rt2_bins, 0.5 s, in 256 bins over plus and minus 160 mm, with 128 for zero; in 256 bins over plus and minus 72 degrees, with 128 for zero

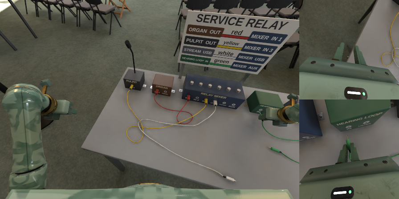R 441 -585 50, 40 -11 -91, -25 -97 1, 11. L 418 352 145, 39 -1 -92, -1 -100 1, 31. Base. Head 0 52. Camera 118 0 619, 61 0 -79, 0 -100 0

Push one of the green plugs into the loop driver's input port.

0 134 120 128 127 128 127 255 128 128 128 128 128 128 184 128 128 128 128 128
